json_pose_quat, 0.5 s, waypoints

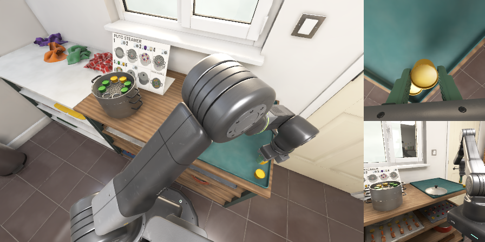R -392 -412 853, 1 0 -100, -78 -63 0, 38. Base. Camera -147 -71 1446, 21 -55 -81, -93 -36 0
{"arm": {"position": [-0.392, -0.412, 0.853], "rotation": [0.001, 0.903, -0.431, 0.003], "gripper": 0.038}, "base": [0.000, 0.000, 0.000]}

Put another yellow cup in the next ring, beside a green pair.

{"arm": {"position": [-0.308, -0.416, 0.936], "rotation": [0.001, 0.916, -0.401, 0.002], "gripper": 0.033}}
